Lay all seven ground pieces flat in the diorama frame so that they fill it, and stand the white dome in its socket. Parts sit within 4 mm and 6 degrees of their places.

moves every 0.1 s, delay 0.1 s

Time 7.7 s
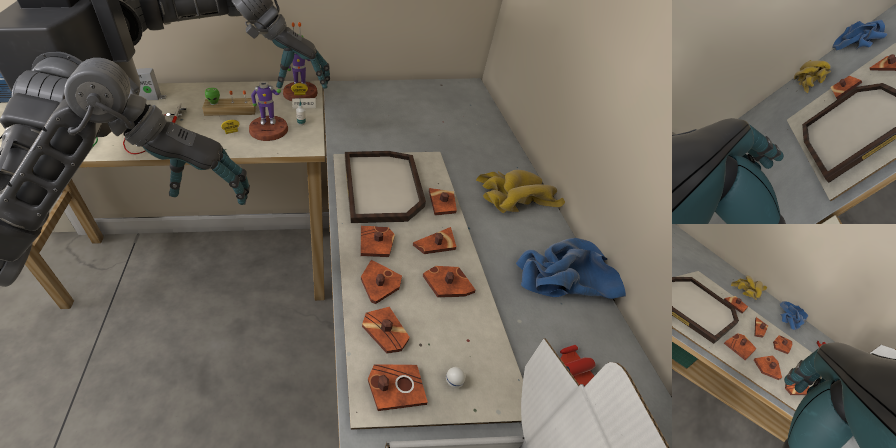C545 R442619388500600501600500505096t515488623i521606624m504606625r487607622e355631363 L473631511500600501400500494096t515512623i521394624m504394625r487393622e423607594

hold
R500498500 L500498500
R500494500e500494500 L500494500e500494500
R500488500e500488500 L500488500e500487500
R500481500e500481500 L500481500e500481500
R500477500e501477500 L500476500e500478500
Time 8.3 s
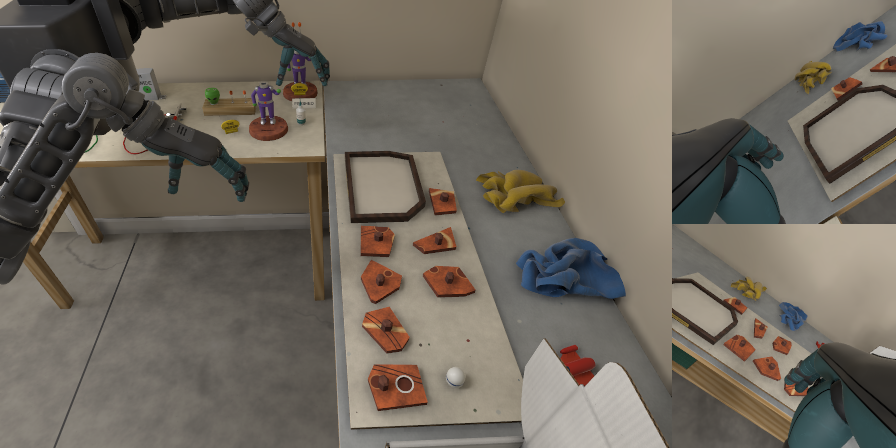C545 R442617388500600501600500505096t515488623i521606624m504606625r487607622e356629363 L473629511500600501400500494096t515512623i521394624m504394625r487393622e423604594

R500471500e502473499 L500471500e500475499
R500474500e501474499 L500474500e500476499
R500478500e500478500 L500479500e500478500
R500479500e500479500 L500479500e500478500
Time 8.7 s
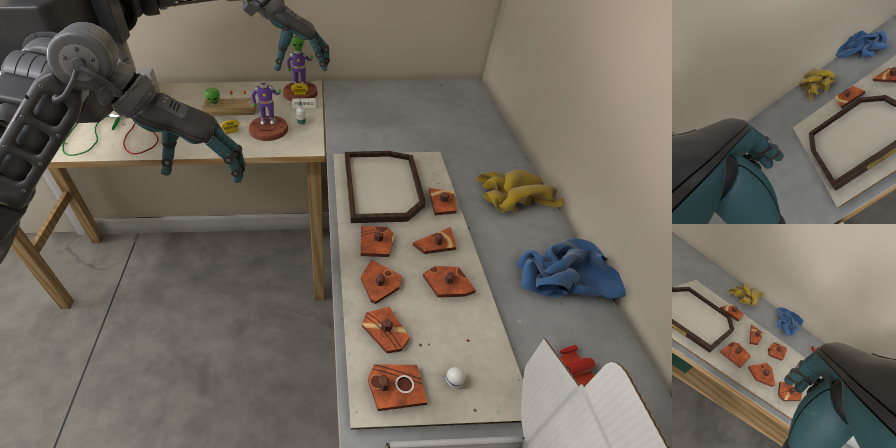C545 R442606388500600500600500505096t515488623i521606624m504606625r487607622e356619363 L473618511500600501400500494096t515512623i521394624m504394625r487393622e423595594

R500479500e500479500 L500479500e500478500
R500480500e500479500 L501479500e500480500
R500481500e499481500 L500481500e500481500
R500479500e500479500 L500479500e500480500
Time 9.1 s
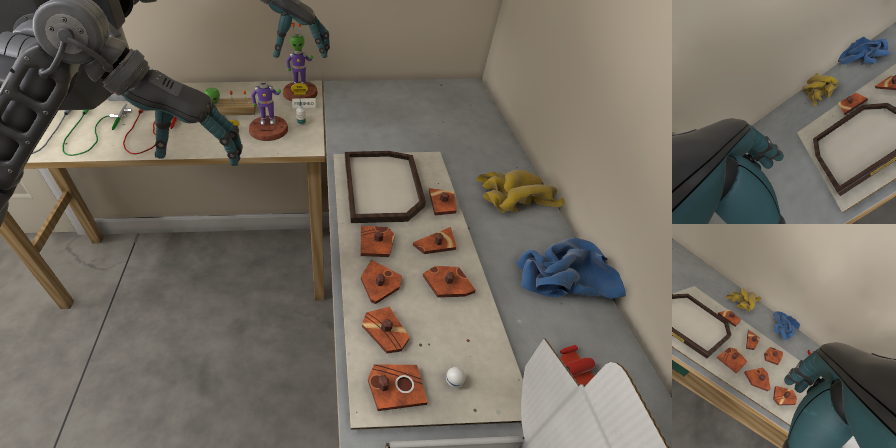C545 R442598388500600501600500505096t515488623i521606624m504606625r487607622e356611363 L473610511500600501400500494096t515512623i521394624m504394625r487393622e423586594

R500479500e500479500 L500480500e500479500
R500479500e500479500 L500479500e500479500
R500480500e500480500 L500479500e500479500
R500481500e500481500 L500480500e500480500
